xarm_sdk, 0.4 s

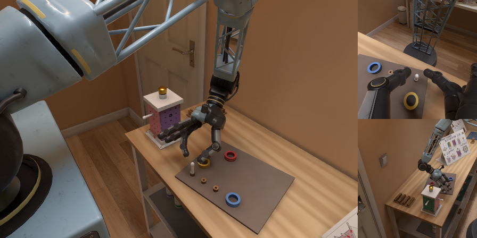R 526 146 924, -71 -28 -65, -41 91 4, 30, tips 0 -27 176, 30 125 157, 0 26 178, -30 124 158. Base. Camera 158 -308 1474, 46 68 -57, 81 -58 -3
arm.set_servo_cartesian([525.6, 146.0, 923.7, 176.3, -49.5, -153.3])
arm.set_gripper_position(168)
arm.move_thumb(0.0, -27.5, 175.6)
arm.move_index(30.3, 124.6, 156.8)
arm.move_middle(0.0, 25.8, 177.6)
arm.move_ring(-30.3, 123.7, 157.9)
base.move(0.0, 0.0, 0.0)

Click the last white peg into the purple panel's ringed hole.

arm.set_servo_cartesian([525.4, 147.2, 890.5, 176.4, -49.7, -153.3])
arm.set_gripper_position(87)
arm.move_thumb(0.0, -22.9, 174.5)
arm.move_index(30.3, 122.6, 158.8)
arm.move_middle(0.0, 19.2, 176.1)
arm.move_ring(-30.3, 123.2, 158.5)
base.move(0.1, 0.1, 0.0)
